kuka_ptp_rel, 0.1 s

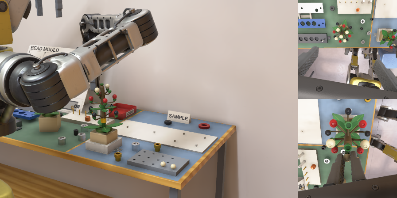R joints 112 7 -98 87 -68 86 140, 402 42 212, 1 0 -100, -88 -48 -1, 14. L joints 153 40 -124 76 132 -112 31, 398 279 443, 0 0 -100, 0 -100 0, 110. Torso joints 352. Base. Camera -400 -930 527, 71 65 -28, 67 -74 0

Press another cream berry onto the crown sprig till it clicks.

R: PTP_REL {A1 0.03, A2 0.00, A3 0.02, A4 0.06, A5 0.03, A6 0.01, A7 0.06}
R: GRIP(7.2)
